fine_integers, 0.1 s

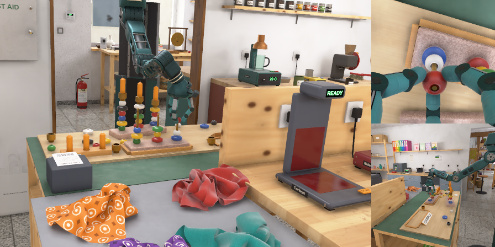R 548 303 129, 0 0 -100, 28 -96 0, 24, tips 0 -19 152, 18 10 152, -18 11 152. Base. Camera 2102 446 525, -96 -7 -26, -9 99 6
54753,30284,12883,31099,4435,53,2365,0,-1861,15175,1795,1036,15158,-1823,1053,15178,0,0,0

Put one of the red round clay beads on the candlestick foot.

54760,30294,10372,31107,4437,70,923,0,-357,14471,-307,135,14059,236,-124,14023,-1,0,5
